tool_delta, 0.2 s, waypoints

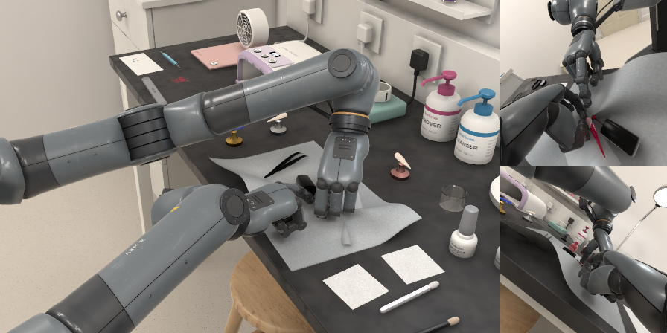R 51 564 708, 36 88 30, 74 -47 48, 0, tips 35 78 94, 30 110 120, 6 40 65, -13 38 59. L 125 565 751, -1 100 0, 23 0 97, 0, tips 17 -40 107, 24 -50 109, 6 -44 67, -13 -41 60. Camera 564, 0 53 85, 100 1 0

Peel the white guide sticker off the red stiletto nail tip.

R500500500t500500500i500500501m500500500r500500500 L500500499500500500501t501497499i500504498m500500500r500500500
